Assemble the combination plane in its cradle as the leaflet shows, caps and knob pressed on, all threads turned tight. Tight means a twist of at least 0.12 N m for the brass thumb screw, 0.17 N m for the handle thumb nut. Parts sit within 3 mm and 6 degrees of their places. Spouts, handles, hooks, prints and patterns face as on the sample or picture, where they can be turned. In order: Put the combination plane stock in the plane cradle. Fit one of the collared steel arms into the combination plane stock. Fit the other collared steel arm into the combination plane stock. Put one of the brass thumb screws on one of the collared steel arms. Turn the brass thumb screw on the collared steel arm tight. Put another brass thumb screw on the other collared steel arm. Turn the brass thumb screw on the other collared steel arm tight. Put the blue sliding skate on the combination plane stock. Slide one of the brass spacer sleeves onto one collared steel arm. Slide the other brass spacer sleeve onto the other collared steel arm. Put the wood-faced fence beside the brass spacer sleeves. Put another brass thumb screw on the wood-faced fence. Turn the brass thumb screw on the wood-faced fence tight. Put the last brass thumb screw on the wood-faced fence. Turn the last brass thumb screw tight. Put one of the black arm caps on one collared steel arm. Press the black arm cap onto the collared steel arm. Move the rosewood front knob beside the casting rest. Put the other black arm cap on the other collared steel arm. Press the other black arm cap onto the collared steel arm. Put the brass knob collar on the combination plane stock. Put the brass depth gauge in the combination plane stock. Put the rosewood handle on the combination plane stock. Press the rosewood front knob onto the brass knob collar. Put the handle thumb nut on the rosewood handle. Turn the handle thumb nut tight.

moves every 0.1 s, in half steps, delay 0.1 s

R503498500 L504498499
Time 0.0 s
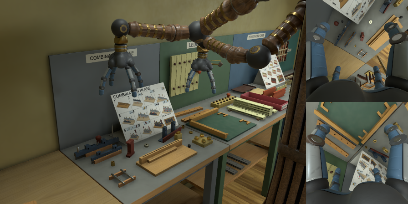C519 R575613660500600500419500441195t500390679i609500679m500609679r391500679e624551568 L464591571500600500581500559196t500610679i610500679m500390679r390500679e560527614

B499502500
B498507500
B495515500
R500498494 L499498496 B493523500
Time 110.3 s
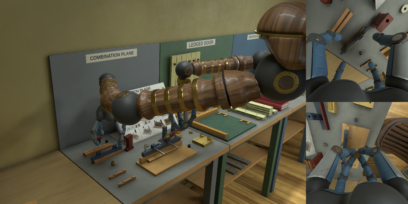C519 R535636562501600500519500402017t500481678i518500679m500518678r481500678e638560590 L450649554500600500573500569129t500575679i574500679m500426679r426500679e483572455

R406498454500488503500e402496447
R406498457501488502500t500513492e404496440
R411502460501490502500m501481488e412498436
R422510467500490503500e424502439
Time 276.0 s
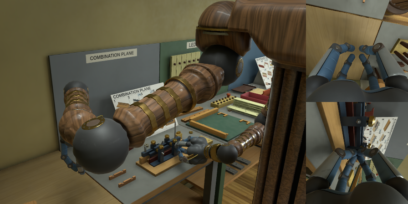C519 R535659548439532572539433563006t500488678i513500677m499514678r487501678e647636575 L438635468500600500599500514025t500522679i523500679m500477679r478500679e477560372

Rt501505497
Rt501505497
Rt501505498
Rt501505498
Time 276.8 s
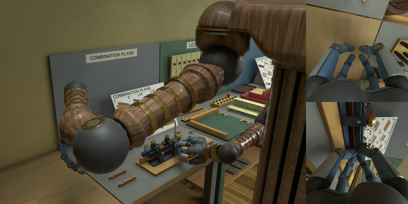C519 R535659548439532572539433563006t500488678i513500677m499514678r487501678e647636575 L438635468500600500599500514025t500522679i523500679m500477679r478500679e477560372

R500502503t500499500i501500500m500501500r499500500
R501502502t500498500i501500500m500501500r498500500
Rt500497500i502500499m500501499r498500500
Rt500497500i502500499m500502499r497500500
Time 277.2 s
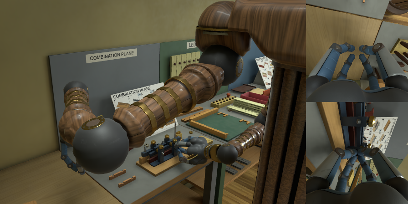C519 R535659548439532573539433563010t500487678i515500678m500517678r485501678e647636574 L438635469500600500599500514025t500522679i523500679m500477679r478500679e477560372

R503500500t500492500i507500500m500506499r493500500
R508500494i508499501m500507500
R512498490i506499502m500506502r496499501
R511498488t500499501i501500502m500501502
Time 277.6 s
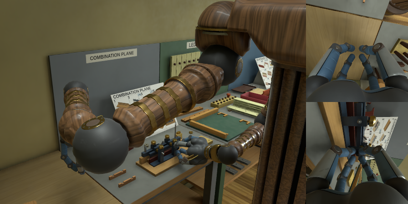C519 R535660548439532573539433562022t500480678i520500677m500521677r480501678e647636575 L438635469500600500599500514025t500522679i523500679m500477679r478500679e477560372

R511498488i499500501m500498501
R512498490
R511498491
R506500495
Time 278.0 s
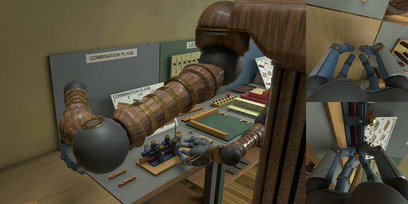C519 R537659545439532573539433563024t500479679i522500679m500522679r478500679e647636574 L438635468500600500599500514025t500522679i523500679m500477679r478500679e477560372

hold
hold
R503500500503500503500t500502500i498500500m500499500r502500500
R503500500505500506500t500506500i494500500m500495500r505500500
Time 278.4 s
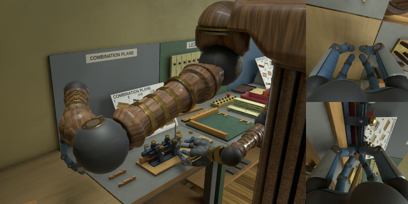C519 R537660544439532573539433563023t500479679i522500679m500521679r478500679e647637574 L438635469500600500599500514025t500522679i523500679m500477679r478500679e477560372

R501502502508498509500r505500500
R500502503510496512500t500506500i494500500m500495500r506500500
R500502503514494514500t500506500i494500500m500494500r506500500
R501502502514494514500t500506500i494500500m500494500r506500500
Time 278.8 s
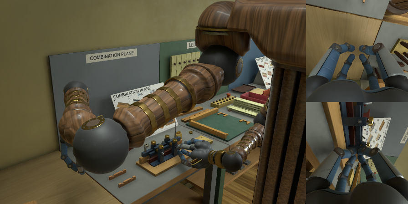C519 R537660545435521573543431558011t500486679i516500680m500516679r484500679e646636575 L438635469500600500599500514025t500522679i523500679m500477679r478500679e477560372

R501502502511496509500t500506499i493500499m500494499r506500499
R501502502505498506500t500506499i493500499m500494499r507500499
R498500504503500503500i493500498m500493499r507500499
R495498507t500505497i492500496m500494497r507500496
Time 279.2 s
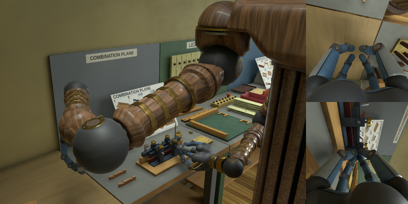C519 R537660545432512573547431555003t500490680i512501681m500512680r488500681e645635577 L438635469500600500599500514025t500522679i523500679m500477679r478500679e477560372

R495498512t500507497i490499495m500491496r509500495
R493500519r509500495
R493500522t500507497m500492496
R491500523t500509495i487500493m500489494r513500494
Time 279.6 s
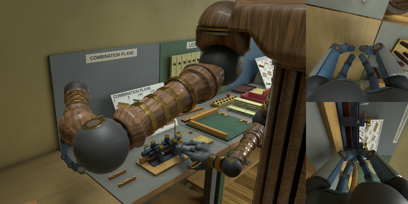C519 R536660547432512573547430555002t500490681i512500681m500511680r488500681e645634578 L438635468500600500599500514025t500522679i523500679m500477679r478500679e477560372

R489500528
R488502529
R486502527r512500493
hold
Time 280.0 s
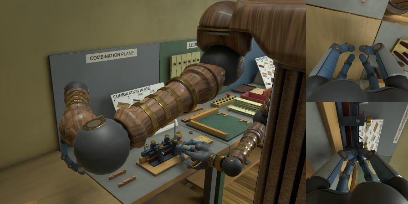C519 R536660548432512572546430555001t500490681i511500681m500510680r488500681e645634579 L439635468500600500599500514025t500522679i523500679m500477679r478500679e477560372

R491502521
R495502515
R499502508
R503502503
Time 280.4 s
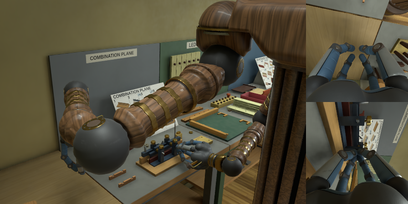C519 R536660548432512572547430555001t500490681i512500681m500511680r488500681e645634579 L438635468500600500599500514025t500522679i523500679m500477679r478500679e477560372

R506500498
R509500492
Rt500509495
R505500496
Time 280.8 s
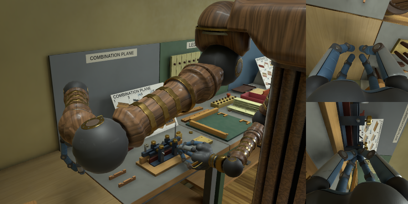C519 R537660547432512573547430555000t500491680i511501681m500511680r488500681e645634579 L438635469500600500599500514025t500522679i523500679m500477679r478500679e477560372

Rt500510495i486499493m500488494r513500493
Ri484499492m500487493r515500492
Rt500511494i483499491m500486492r516500491
Rt500512493i482499489m500485491r517500490
Rm500484491
Rt500511494i484499491m500486493r515500492
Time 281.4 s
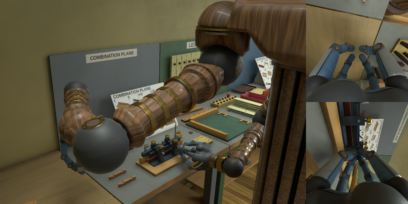C519 R537660547432512573547430555000t500491680i511501681m500510680r489501681e645634578 L438635469500600500599500514025t500522679i523500679m500477679r478500679e477560372

R504498499t500506497i491500496m500493497r508500496 L504498502t500503500i502500500m500497500r497500500
R512498492t500505497i492500495m501494496 L503500513500506500500t500509500i508500500m500492500r492500500
R521498487497500497500i492500495m501494496r508500496 L501504528501512502500t500510500i510500500m500490500r490500500
R525494502491500492500 L497508552503520503500
R529490522483500486500m500493496 L496510572503530503500
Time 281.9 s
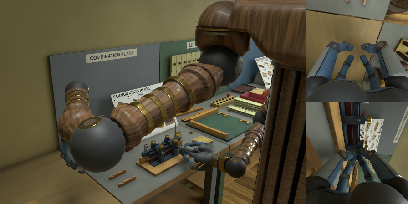C519 R540660545433514572545431556001t500491680i512501681m500511680r488501681e646634578 L438636473500600501600500507042t500531679i530500679m500470679r470500679e475561374

R534486537478500480500r508501495 L496512585503534503500
R538482544475500477500i491501495 L494514589502534506500e448504565
R538482544474500475500 L496514588502536506500e449500570
R535482544474502475500t500505497r507501496 L496512585504536505500e455504570
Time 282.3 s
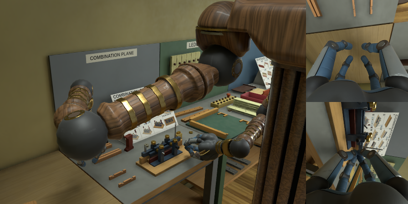C519 R547658553436537567534435568001t500491680i512501681m500511680r488501680e653628588 L436639492497600502598503481046t500533679i533500679m500467679r467500679e464562388

R530482548474502475500i492500496m500494496 L494512586504536505500
R526484549472500474500r507500496 L494512586502536506500
R520484551472500474500 L496512588502536506500
R517486554474500475500 L496514588502534506500e467502575
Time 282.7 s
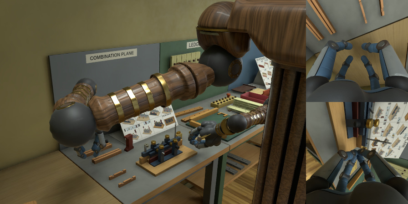C519 R554655564447562557522445581001t500491680i512501681m500512679r488501680e664622595 L434642512496600505589506454046t500533679i533500679m500467679r467500679e455563404

R515486555474500475500t500504497 L494514586502534506500e470498576
R511486556472500474500 L494512586504536507500e474500577
R508488556472500474500i493501496 L494512586504536507500e478504576
R505488556474500475500 L494512586501534507500e479500581
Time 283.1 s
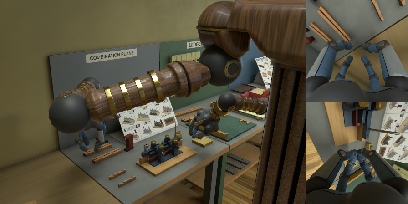C519 R556653576461582542513460591002t500490679i512501681m500512679r488501680e671617598 L432646531493599507573510432046t500533679i533500679m500467679r467500679e448563421

R502488558472500476500e483490514 L494512586501534507500e483500582
R501488560471500475500m499494497e474484522 L494514586501536507500e488502581
R501490560472500474500i493500496r506501496e468458548 L496514585502536509500e491502582
R501490560474500475500e467426573 L496512585502534509500e493500582
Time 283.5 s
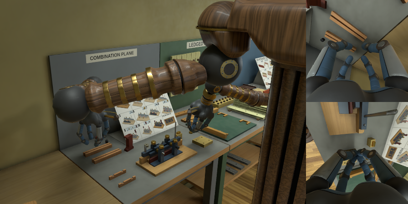C519 R557651588478595523507478597002t500491679i512501680m500512679r488501680e668615601 L430650551491599509551513415046t500533679i533500679m500467679r467500679e444563439

R501490560474500475500e468408580 L494512586501534507500e498500584
R500490555475500477500e469408571 L494512586501534507500e502502585
R501490541480500483500t500504497m500495497r506500497e475428550 L494512586501534510500e504502585
R502492524487500490500i494501496e483456530 L496512585501536510500e510502586
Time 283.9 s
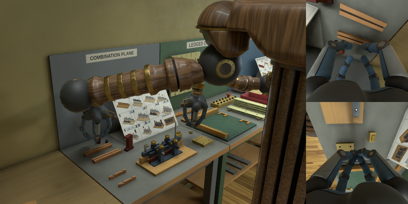C519 R557649601497600504504496600001t500491679i512501680m499512679r488501680e661597617 L429653571489599512526514405046t500533679i533500679m500467679r467500679e443563457

R503496510e492480512 L496512582501534510500e512502585
Rt500504498 L495510578502530509500e515504579
R504500499500500500500 L497506558501524507500e513502562
L499504535501516504500
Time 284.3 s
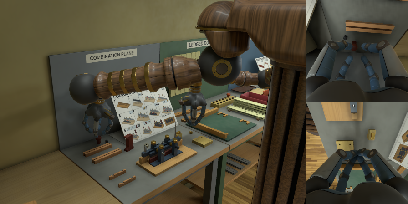C519 R557648603499600500504500600002t500491679i512501680m499512679r488501680e660591621 L427656587487598514503515401046t500533679i533500679m500467679r467500679e445563475

L499502514
hold
Rt500503498
R502498499
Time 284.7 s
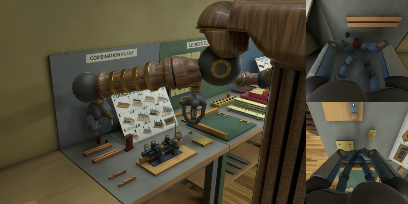C519 R557649603500600500504500600002t500490679i512501680m499512679r488501680e660591621 L427657592486598515496515401046t500533679i533500679m500467679r467500679e446563480

Ri494500497
Rm501495497
hold
Rr505500497
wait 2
Rm500496497
hold
R500500497
hold
R502498499t500500499i499500500m500501501r501500500
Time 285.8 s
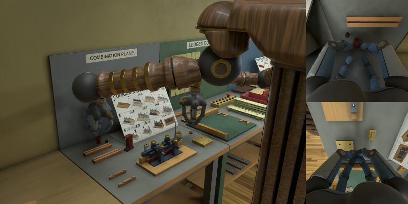C519 R557649603500600500504500600002t500490679i512501680m500512678r488501679e660591621 L427657592486598516496515401046t500533679i533500679m500467679r467500679e446563480

hold
hold
Ri498500499m500498500 L504506499
Rt500501500r503499499 L506518500498500501500
L506530500
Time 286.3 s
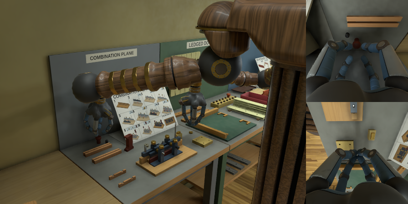C519 R557648603500600500504500600005t500489678i513501680m500514680r487501680e659591621 L427657592486598516496515401046t500533679i533500679m500467679r467500679e446563480

Rt500496500i497500499m501497499r498499499 L504536499
Rm501497499r498500499 L502532496
Rt500500498i497500497m501498497r503500497 L503522497
Rt500516490i478501483m501479484r524500484 L502508499
